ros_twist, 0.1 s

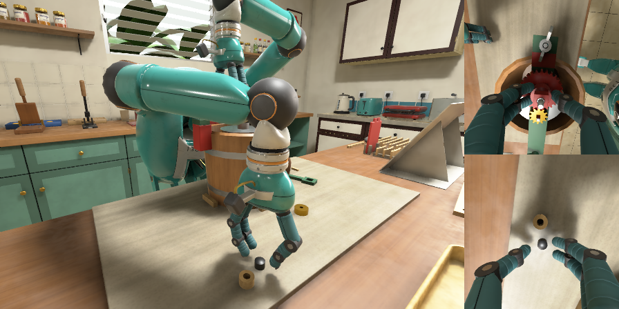R 674 -184 45, -1 -1 -100, -96 -27 1, 33, tips 0 -26 146, 12 24 147, -12 25 147. L 431 -81 267, 1 -1 -100, -100 -2 -1, 26, tips 0 23 145, 12 -20 147, -12 -20 146. Base. Camera 889 -399 296, -78 56 -28, 59 81 0

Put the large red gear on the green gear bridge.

right_twist: {linear: {x: -0.002, y: 0.000, z: -0.049}, angular: {x: 0.00, y: 0.00, z: 0.00}}
right_gripper: {position: 0.033}
right_thumb: {thumb_x: 0.000, thumb_y: 0.000, thumb_z: 0.000}
right_index: {index_x: 0.000, index_y: 0.000, index_z: 0.000}
right_middle: {middle_x: 0.000, middle_y: 0.000, middle_z: 0.000}
left_twist: {linear: {x: -0.001, y: 0.001, z: 0.022}, angular: {x: 0.00, y: 0.00, z: 0.00}}
left_gripper: {position: 0.033}
left_thumb: {thumb_x: 0.000, thumb_y: 0.018, thumb_z: 0.000}
left_index: {index_x: 0.000, index_y: -0.018, index_z: 0.001}
left_middle: {middle_x: 0.000, middle_y: -0.018, middle_z: 0.001}
cmd_vel: {linear: {x: 0.000, y: 0.000}, angular: {z: 0.00}}
